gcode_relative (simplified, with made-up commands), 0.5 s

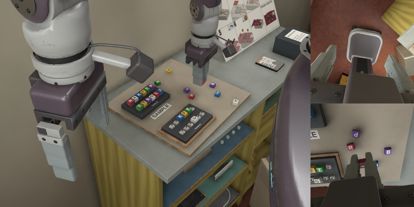R 333 -448 71, 0 -1 -100, -29 -96 1, 14. L 404 86 328, 0 0 -100, 0 -100 0, 94. Camera 203 377 686, 24 -72 -65, -96 -30 -2

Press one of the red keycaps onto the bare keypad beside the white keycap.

T1 G91 G1 X-13.6 Y63.2 Z-1.3 A-0.1 B-0.1 C-53.5 S0.0
